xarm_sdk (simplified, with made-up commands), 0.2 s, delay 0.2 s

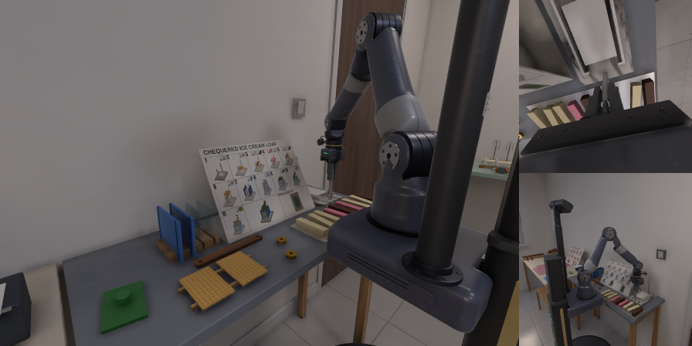R 429 -193 115, -1 0 -100, 10 -100 0, 14. Base. Camera -186 622 385, 78 -57 -25, -59 -81 0
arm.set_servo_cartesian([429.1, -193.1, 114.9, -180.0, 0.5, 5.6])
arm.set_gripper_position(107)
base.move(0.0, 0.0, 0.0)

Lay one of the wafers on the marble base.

arm.set_servo_cartesian([411.7, -194.4, 116.2, -179.9, 0.5, 5.5])
arm.set_gripper_position(1)
base.move(-0.1, 0.0, 0.0)
